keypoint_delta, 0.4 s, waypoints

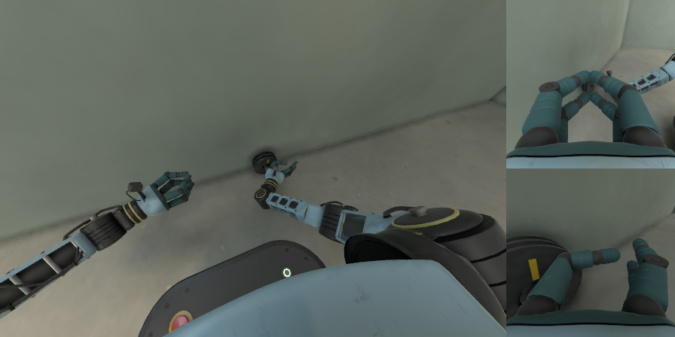R 138 622 529, 41 0 91, 91 0 -41, 25, tips 18 25 104, 19 66 131, -19 66 131, -19 -91 116. L -199 424 285, 72 5 69, 70 0 -72, 0, tips 19 5 130, 19 -8 130, -19 -7 130, -19 6 130. Base. Head -22 52. Camera 712, 0 79 61, 100 0 0

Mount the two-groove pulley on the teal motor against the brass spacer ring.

R492501497t500500501i500499500m500499500r500497497 L500500500503500497497500503t500499499i500504499m500503499r500498499 B500500500
